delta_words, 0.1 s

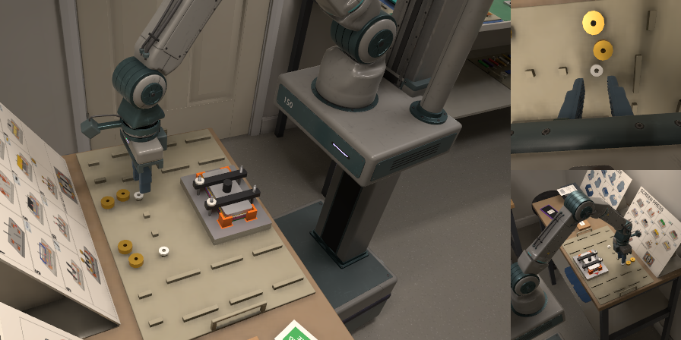R -127 689 713, 1 100 0, -46 0 89, 28. Base. Camera 746, 9 66 75, 99 -14 0

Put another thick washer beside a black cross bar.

R left 7 down 3 cw 1 B500500500
